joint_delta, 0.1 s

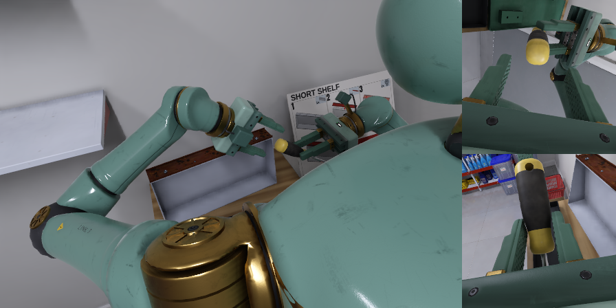R joints 24 29 -24 115 -105 82 -76, 377 -39 1122, -6 97 -25, 100 6 1, 29. L joints 60 48 -50 128 -106 74 53, 366 51 1186, 5 -79 -61, 4 -61 79, 61. Torso joints 427. Base. Camera -80 230 1568, 74 -15 -66, -25 -97 -7

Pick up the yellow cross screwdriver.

R500500500500500500499471 L498488490496486495507500
